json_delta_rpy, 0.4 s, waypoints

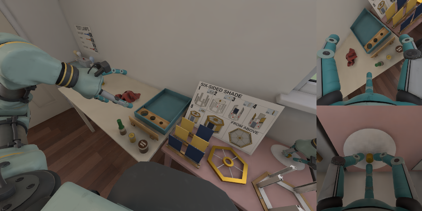R 565 -578 28, 19 -7 -98, 75 66 10, 25, tips 0 -22 145, 17 10 145, -17 10 145. L 381 278 374, 66 -31 -68, -54 -83 -15, 142, tips 0 82 147, 71 -41 147, -71 -41 147. Base. Camera 105 26 608, 71 23 -66, 31 -95 0

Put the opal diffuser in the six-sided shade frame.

{"right": {"position": {"x": 1.4, "y": -0.9, "z": -7.0}, "rotation": {"roll": -0.1, "pitch": -0.1, "yaw": 0.0}, "grip": 0.12, "thumb": {"thumb_x": 0.0, "thumb_y": 5.2, "thumb_z": 1.4}, "index": {"index_x": -3.5, "index_y": -2.1, "index_z": 1.6}, "middle": {"middle_x": 3.4, "middle_y": -1.6, "middle_z": 1.6}}, "left": {"position": {"x": -0.5, "y": 0.6, "z": 0.0}, "rotation": {"roll": 0.0, "pitch": -0.1, "yaw": 0.0}}, "base": {"forward": -0.2, "left": -0.2, "turn_left": 0.0}}
